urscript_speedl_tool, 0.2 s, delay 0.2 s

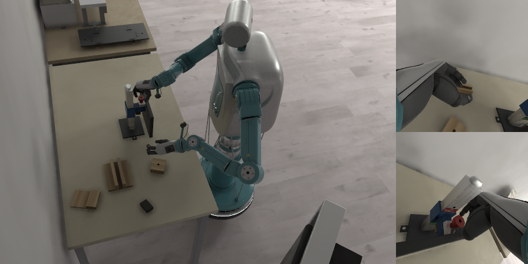R -177 1376 1374, -15 99 5, -92 -16 35, 24, tips 15 19 124, 15 72 125, 7 43 70. L -90 1374 1072, -54 57 62, 75 0 66, 30, tips 16 -24 124, 21 -70 125, 4 -69 125. Base. Camera 1596, 7 76 64, 100 -9 0

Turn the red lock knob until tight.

speedl(in_tool([-0.004, 0.003, 0.000, 0.00, 0.27, -1.74]), a=5) # right
rq_move(192) # right
set_thumb([0.000, 0.000, 0.000]) # right
set_index([0.000, 0.000, 0.000]) # right
set_middle([-0.005, 0.004, 0.008]) # right
speedl(in_tool([0.000, 0.000, 0.000, 0.00, 0.00, 0.00]), a=5) # left
rq_move(174) # left
set_thumb([0.000, 0.000, 0.000]) # left
set_index([0.000, 0.000, 0.000]) # left
set_middle([0.000, 0.000, 0.000]) # left
set_base([0.000, 0.000, 0.00])
